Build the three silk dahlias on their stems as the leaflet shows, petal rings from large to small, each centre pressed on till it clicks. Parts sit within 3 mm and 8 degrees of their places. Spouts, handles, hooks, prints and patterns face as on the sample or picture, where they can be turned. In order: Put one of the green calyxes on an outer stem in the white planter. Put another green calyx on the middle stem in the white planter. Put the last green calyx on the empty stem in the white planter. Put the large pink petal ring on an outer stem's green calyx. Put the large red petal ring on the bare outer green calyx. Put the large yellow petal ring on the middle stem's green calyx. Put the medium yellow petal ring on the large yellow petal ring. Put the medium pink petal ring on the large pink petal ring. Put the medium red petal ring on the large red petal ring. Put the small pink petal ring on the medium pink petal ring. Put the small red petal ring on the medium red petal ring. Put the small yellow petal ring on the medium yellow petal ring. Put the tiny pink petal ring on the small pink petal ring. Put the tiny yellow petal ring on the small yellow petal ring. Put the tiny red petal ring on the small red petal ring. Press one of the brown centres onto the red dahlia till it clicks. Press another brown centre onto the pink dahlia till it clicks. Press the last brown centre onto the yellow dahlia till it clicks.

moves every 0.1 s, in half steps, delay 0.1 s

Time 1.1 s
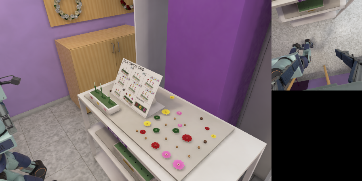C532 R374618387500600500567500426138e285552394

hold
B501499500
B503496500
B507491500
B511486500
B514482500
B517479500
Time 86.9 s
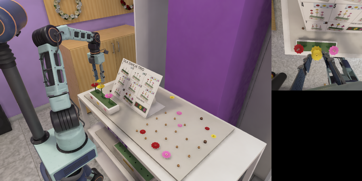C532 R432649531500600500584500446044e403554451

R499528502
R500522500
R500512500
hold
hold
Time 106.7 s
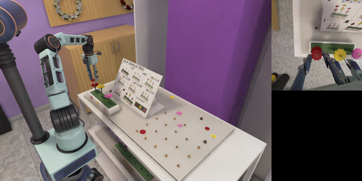C532 R415658550500600500584500446044e392569468

R500518500
R502514501
hold
hold
R500498500
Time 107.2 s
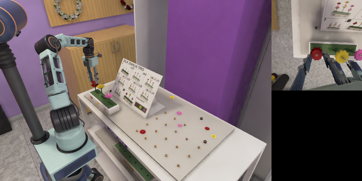C532 R416662550500600500584500446044e392570468

hold
hold
R500518500
R500534500500500500512
R500526500
hold
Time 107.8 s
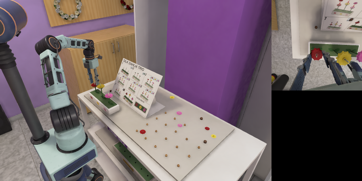C532 R416666550500600500584500446051e392571469

hold
R500496500
R499472502
R505448497500500500494
R535444479e512476479
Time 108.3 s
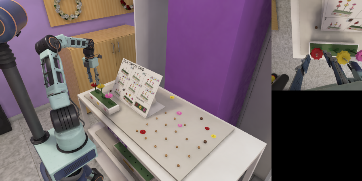C532 R416662550500600500584500446056e392570469

R569454463500502500500e522470473
R586466452500504500500e531468471
R592476447500504500500e535470472
R592484445500504500500e534474476
R593488443500506500500
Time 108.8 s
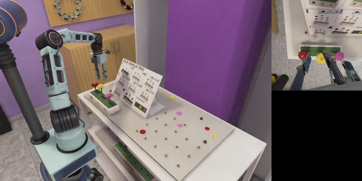C532 R436652539500600501583501444050e399562462

R593492443498506499500
R593496441498506499500
R589500442500506500500
R588504438500506500500e527490491
R588508438498506499500
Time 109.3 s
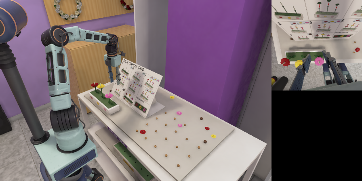C532 R461651523499600501579501439050e409557456

R588512438499506498500
R586514437501506498500
R585516433500508500500
R584518436498508499500
R584520436499506498500e535508510
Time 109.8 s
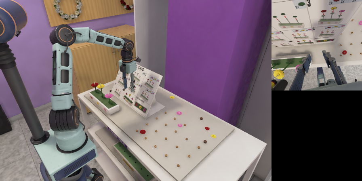C532 R485654505499600501575501434050e418555455

R585520435501506498500e538510513
R585520435500508500500
R586520437500506500500
R587520441501506498500
R591522449499506498500
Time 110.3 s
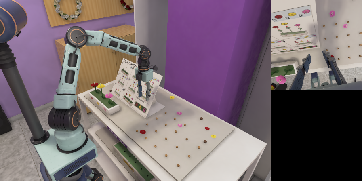C532 R509660488499600501571501430050e431558458

R594526460499506498500
R600534478501506498500e575552529
R599538497501506498500
R595546516501506498500
R591550532501506498500
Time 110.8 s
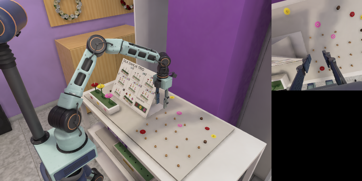C532 R533668481499600501567501426050e452571464

R586554541501506498500
R583556546501506498500
R578556549
R574554548
R559546535
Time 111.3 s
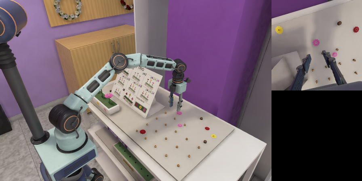C532 R556683491499600500564501423050e475595467

R542536522
R521520514
hold
hold
hold
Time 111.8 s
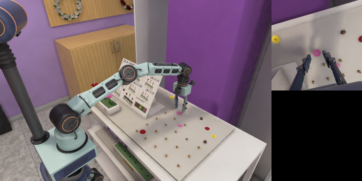C532 R566691497499600500564501423050e485610464

R502518501
R500534500
R501534498
R500520500
R500508500
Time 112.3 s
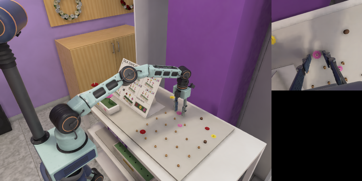C532 R566697496500600501564501423050e485612464

hold
R500500500498500499481
hold
hold
hold
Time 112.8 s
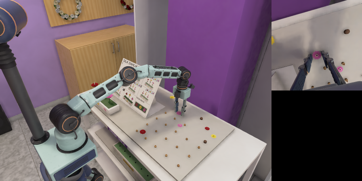C532 R566697496500600500564500423035e485613465

hold
hold
R500486500500500500495
R496468499
R474448489e467446516
R450438480500498500500e441414525
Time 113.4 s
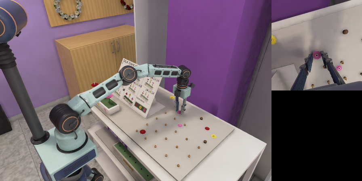C532 R566694496500600500564500423035e485610465

R429434472500496500500e426398521
R419438465499494502500e420398511
R411444461499492502500e419406500
R409446462498492501500e420412490
R408450466497492503500e420420482
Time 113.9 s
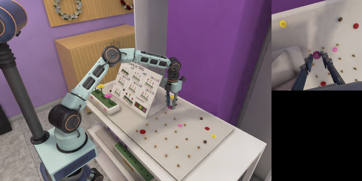C532 R547678488501600502567501426035e464584468

R407452470497492503500e422426476
R403460483498490501500e420436473
R398464500498490501500e419442471
R398470517498490501500e423454472
R400474530498490501500e428462474
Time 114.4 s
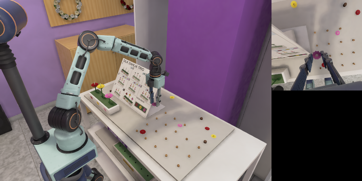C532 R520665482501600501573500431035e441563461

R402478539498490501500e435470473
R403480543499492502500e441474473
R402482545499492502500
R402482547499490502500
R402484545499490502500
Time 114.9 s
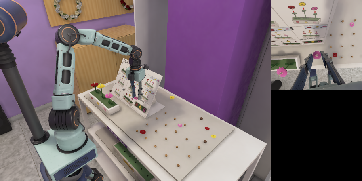C532 R493659492501600500579500438035e422554452

R403486543499492502500
R400488545499494502500e461490477
R400490545499494502500e464494481
R403492543499494502500e469496485
R408496539e472498488
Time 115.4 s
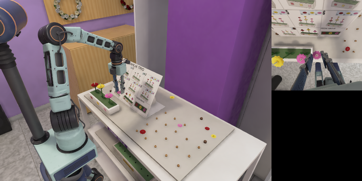C532 R468656503500600500583500444035e411550445

R425504531500498500500
R446508522
R472506511
R491502502501500502500
hold
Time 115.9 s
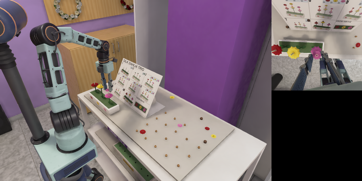C532 R448656512501600499584499446035e406550443

hold
R501512502
R501524502501500498500
R502526501
R501520498
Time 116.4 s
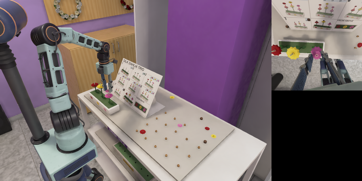C532 R448658512500600500584500446035e406551444

R501512498
hold
hold
hold
R500512500
R500524500500500500512
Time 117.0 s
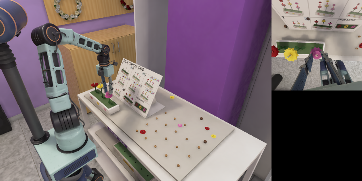C532 R448661512500600500584500446035e406551445

R500520500
R500506500
hold
R500496500
R500476500
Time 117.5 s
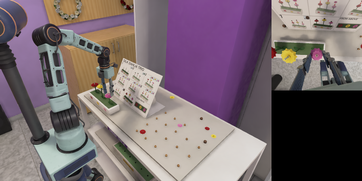C532 R448665512500600500584500446047e405552447

R503456497500500500504
R521448477500504500500
R543456456500512500500e518480459
R559478440499518502500e520484464
R565502433499522502500e522490473
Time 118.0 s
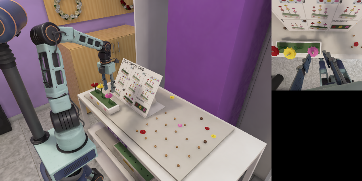C532 R453655507501600500582500442051e408548439

R567522432500528500500e520494487
R564536435500530500500
R562546436498530499500
R559550438498530499500
R559550438499530498500
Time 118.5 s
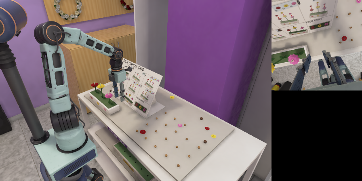C532 R470661489499600501564501423051e414547437

R559550440501530498500
R561550438501532498500
R561548438500530500500e531522544
R561546438500528500500
R559548438499526498500
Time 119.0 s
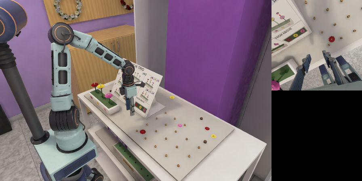C532 R487675472500600501539501408051e421552448

R556550441499522498500
R550550448500516500500
R540542459501508498500
R529534471
R514518487
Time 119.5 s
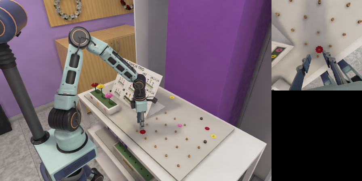C532 R502688456500600501522501403051e437559456

hold
R500498500500500500500
hold
hold
R500518500
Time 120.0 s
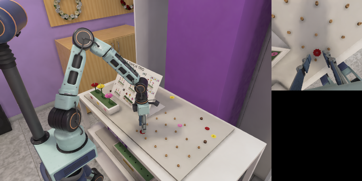C532 R504690455500600501522501403051e440560456

R501534498498500499500
R502532499
R500520500
hold
hold
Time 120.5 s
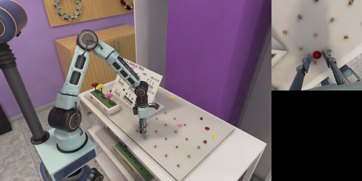C532 R504696455500600500522500403051e443563459

hold
R500500500500500500480
hold
hold
hold
hold
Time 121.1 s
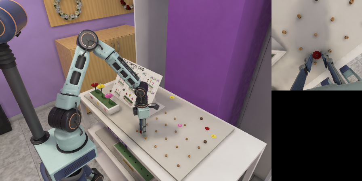C532 R504697454500600500522500403037e443563459

hold
R500500500500500500495
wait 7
R500484500e489496501
R497468503
R482452520500498500500
R464442538500496500500
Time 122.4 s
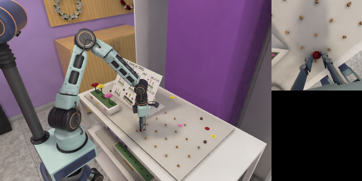C532 R504693455501600500522500403035e441561459

R452442553500490500500
R443446561499486502500
R440448566499484502500e437478474
R439450568499482502500
R437454568499482502500
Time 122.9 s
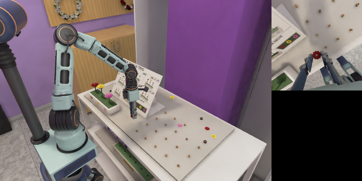C532 R488676471501600500534500406035e423553451

R437456569500482500500
R436456571500480500500
R434460573499478502500e469496485
R436462573499478502500e471500494
R436464573499480502500e476500497
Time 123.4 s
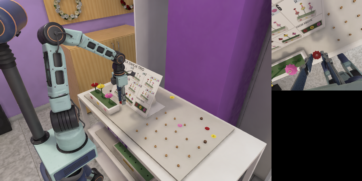C532 R471664491501600499551499414035e412550443

R436464573502480501500e479502500
R436466573502478501500
R434466573501478502500
R434468573499480502500
R433470575500480500500
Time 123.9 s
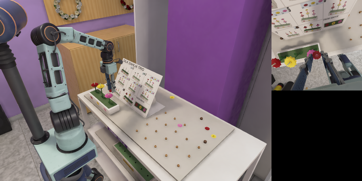C532 R452655511500600499567499426035e406551444

R433472575502480501500e473518528
R433478575502482501500
R431484576500482500500
R430496578500482500500
R433508577501484502500
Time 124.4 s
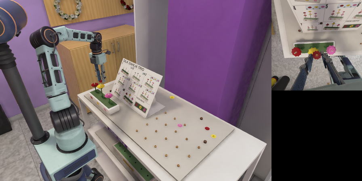C532 R433648531501600499580498440035e399556453

R436520573501490502500
R442526567502494501500e476542547
R452530553
R465528536
R485516517
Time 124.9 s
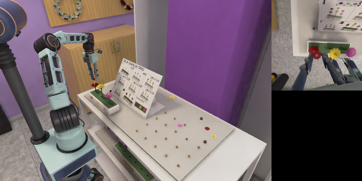C532 R418654548501600498584499446035e393567466

hold
hold
hold
R499508502
R497514503502500501500
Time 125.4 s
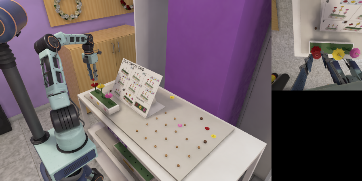C532 R416656550500600499584500446035e392569467

R497516503
R500514500
R500518500
R500520500
hold
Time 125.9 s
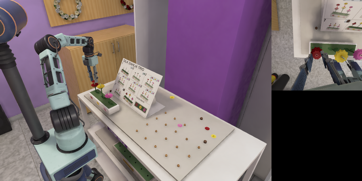C532 R415661550500600500584500446035e392569468

hold
hold
R500500500
R500502500
R500514500
R500524500500500500512
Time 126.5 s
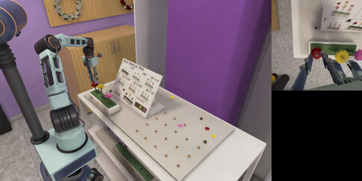C532 R416662550500600500584500446035e392570468

R500518500
hold
hold
R500496500
R500476500
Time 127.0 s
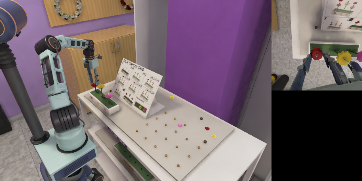C532 R416665550500600500584500446047e392571469

R504454499500500500504
R527436491500498500500e511482484
R552430484501498498500
R570434480502496499500
R580440481505494497500
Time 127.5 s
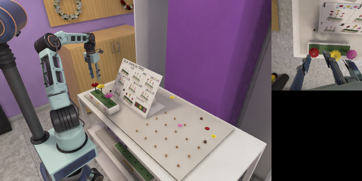C532 R421652549501600501584500446051e394566466

R587444485507494496500
R591446488507494496500
R596450492507494496500
R595456495508494494500
R598458498508492494500
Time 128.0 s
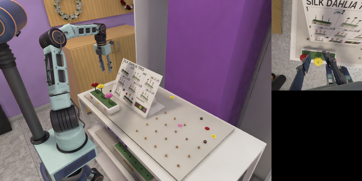C532 R445637545503600507587501451051e405560461

R599462497508492494500e536500504
R601468495510492494500e536500504
R602472493510492494500e541500503
R605476490510492494500e545500502
R605482490512492495500e548502501
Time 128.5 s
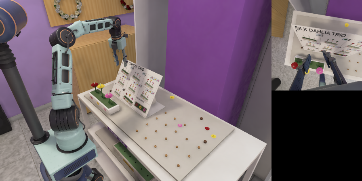C532 R473627544507598516591500458051e416560461

R603486487512492495500e548504501
R604488486512492495500
R604494486512492495500
R604498484512492495500
R604504484512492495500
